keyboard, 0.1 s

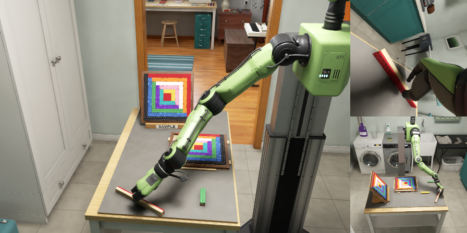R -140 902 1011, -47 81 33, -58 0 -82, 15, tips 15 26 125, 15 68 126, 6 43 74, -9 40 66. Base. Camera 946, 0 47 88, 100 0 0

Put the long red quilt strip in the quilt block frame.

> f4 x1
